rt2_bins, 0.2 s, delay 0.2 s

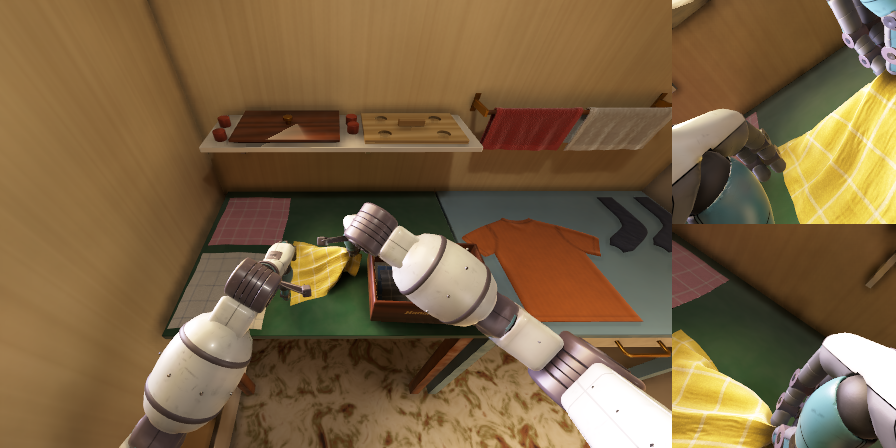R 659 -50 86, 2 -1 -100, 100 0 2, 0, tips 22 54 150, 30 70 153, 6 67 152. L 604 137 46, 18 0 -98, -98 0 -18, 100, tips 21 4 153, 29 -115 154, 5 -117 155. Base. Head 0 46. Camera 187 0 682, 70 0 -72, 0 -100 0

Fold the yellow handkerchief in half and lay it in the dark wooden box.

0 128 128 128 128 128 128 255 128 128 128 128 128 128 128 128 128 133 127 131 128 134 128 114 128 123 128 128 134 128 128 133 128 128 128 128 128 128
